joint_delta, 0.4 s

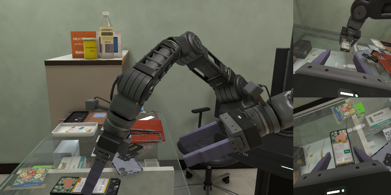R joints 2 47 12 66 -56 65 78, 702 -264 27, 27 -33 -91, -77 -63 0, 85. L joints -33 21 -19 120 110 26 39, 581 -68 127, 58 -70 -42, -77 -64 0, 85. Torso joints 566. Camera 1002 197 367, -71 -66 -24, -68 73 0

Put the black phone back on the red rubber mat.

R502507494508496485509500
